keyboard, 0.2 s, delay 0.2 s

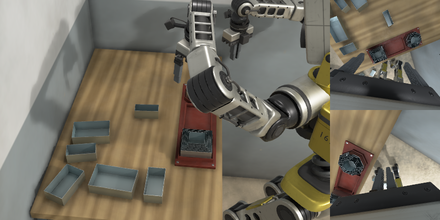R 271 911 1293, 0 100 0, 81 0 59, 9. L 82 757 1003, -7 99 10, 66 -3 75, 110. Base. Camera 1065, 0 68 73, 100 -1 0

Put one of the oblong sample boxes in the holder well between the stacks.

L> a42 f9 s24 i2 q5 j1
